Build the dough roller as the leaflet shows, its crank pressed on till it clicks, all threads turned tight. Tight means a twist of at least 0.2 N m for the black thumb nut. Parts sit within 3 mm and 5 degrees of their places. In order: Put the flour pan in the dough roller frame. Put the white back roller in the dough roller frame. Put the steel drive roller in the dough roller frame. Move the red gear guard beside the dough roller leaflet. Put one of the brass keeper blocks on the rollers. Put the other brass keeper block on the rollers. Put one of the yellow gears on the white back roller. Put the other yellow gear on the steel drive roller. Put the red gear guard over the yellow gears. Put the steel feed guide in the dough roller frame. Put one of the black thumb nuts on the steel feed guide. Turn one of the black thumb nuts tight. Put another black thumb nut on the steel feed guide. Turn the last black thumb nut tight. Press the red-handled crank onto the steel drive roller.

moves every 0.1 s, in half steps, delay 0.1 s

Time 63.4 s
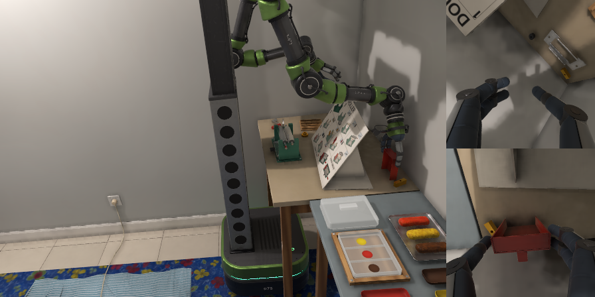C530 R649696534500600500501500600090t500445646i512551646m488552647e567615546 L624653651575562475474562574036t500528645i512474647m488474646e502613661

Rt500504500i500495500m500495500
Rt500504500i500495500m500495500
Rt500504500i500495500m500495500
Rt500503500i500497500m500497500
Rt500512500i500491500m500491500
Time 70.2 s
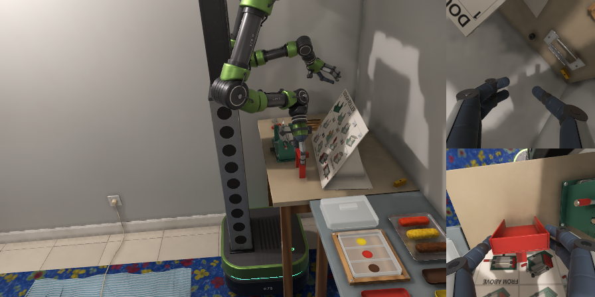C530 R562694548501600501502499600078t500451645i512546646m488546647e496606517 L624653651575562475474562574036t500528645i512474647m488474646e502613660

R502516496
hold
hold
hold
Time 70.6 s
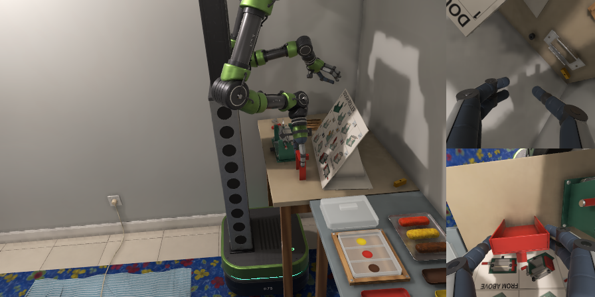C530 R562696548502600502502498600078t500451645i512546646m488546647e497607517 L624653651575562475474562574036t500528645i512474647m488474646e502613660

Rt500518499i500484499m500485499
Rt500506500i500495500m500495500
Rt500499500i500501500m500501500
Rt500498500i500502500m500502500
Rt500497500i500503500m500503500
Rt500496500i500504500m500504500
Rt500492500i500509500m500508500
Rt500494500
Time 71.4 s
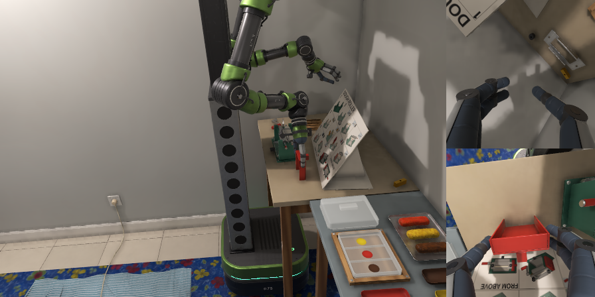C530 R562697548502600502502498600086t500447645i512550647m488550647e497607517 L624653651575562475474562574036t500528645i512474647m488474646e502613660

Rt500497500i500505500
hold
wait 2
R502478496500500502500
R504454496
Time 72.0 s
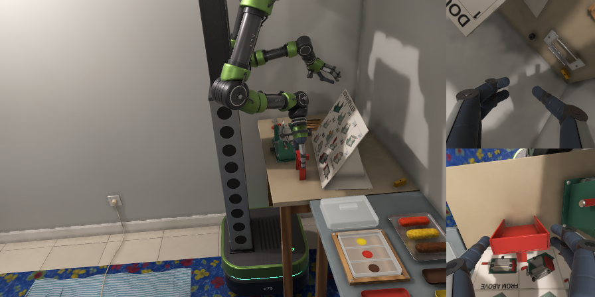C530 R562697548502600502502498600098t500442645i512557647m488557647e497607517 L624653651575562475474562574036t500528645i512474647m488474646e502613660

R520426499496492504500
R538412501492484505500
R568406503486472507500
R590408503480466507500
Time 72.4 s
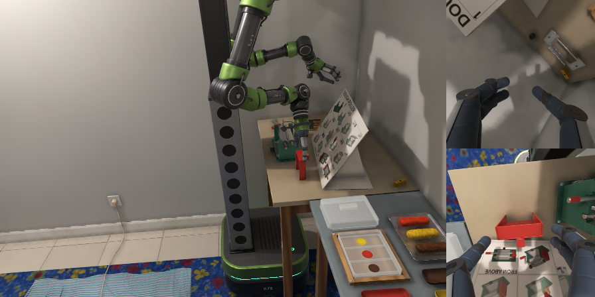C530 R564687548500600500499500600098t500442645i512557647m488557647e495606518 L624653651575562475474562574036t500528645i512474647m488474646e502613660

R609412504477462508500
R615412504473464508500
R615412506472464506500
R613412506470466504500
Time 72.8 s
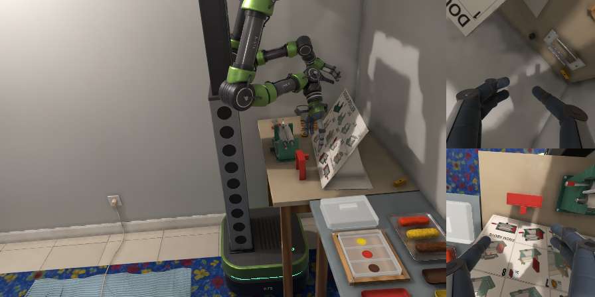C530 R579672549497599489480510597098t500442645i512557647m488557647e504612526 L624653651575562475474562574036t500528645i512474647m488474646e502613660

R611412506470468504500
R611412508470472504500
R613412510472476504500
R613414512472478502500
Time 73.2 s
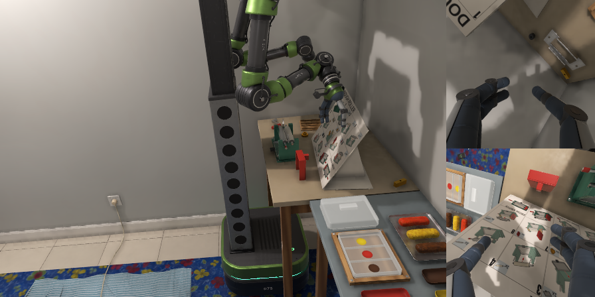C530 R597658550497596473462524589098t500442645i512557647m488557647e519618535 L624653651575562475474562574036t500528645i512474647m488474646e502613661

R613414516472480500500
R614418520476484496500
R618430523487490483500
R620450521498496472500
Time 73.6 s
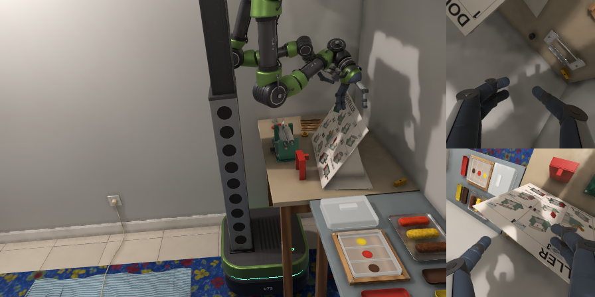C530 R616643552500591458452537580098t500442645i512557647m488557647e535620545 L624653651575562475474562574036t500528645i512474647m488474646e502613661

R617492505514502469500
R609532486528506474500
R589572459535508487500
R568598441538510501500
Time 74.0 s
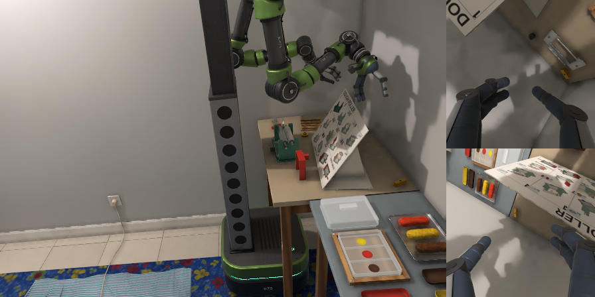C530 R635639555513591461457540581098t500442645i512557647m488557647e546620550 L624653651575562475474562574036t500528645i512474647m488474646e502613661

R547616428537510511500
R534624423533510518500
R528626422529510516500
R524624420525508514500
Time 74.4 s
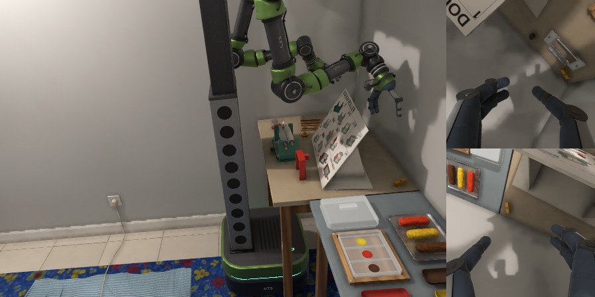C530 R645656545508598479461522589098t500442645i512557647m488557647e551619549 L624653651575562475474562574036t500528645i512474647m488474646e502613661

R522624420521506510500
R522622420517504507500
R524624422512502503500
R524622424510500501500
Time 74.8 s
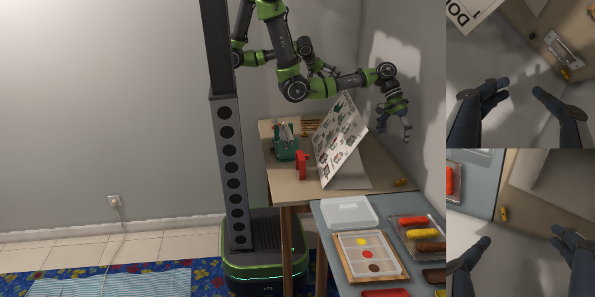C530 R649675533500600492463508593098t500442645i512557647m488557647e556618547 L624653651575562475474562574036t500528645i512474647m488474646e502613661

R525622426510500499500
R523614428508500499500
R516598439508500497500
R509576453506498498500
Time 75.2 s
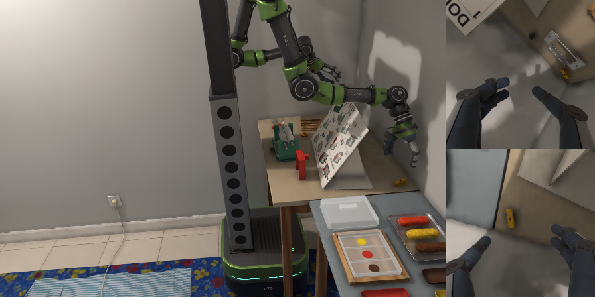C530 R653694522499600497464502593098t500442645i512557647m488557647e565616543 L624653651575562475474562574036t500528645i512474647m488474646e502613661

R504548472
hold
R498508494500500500500
hold
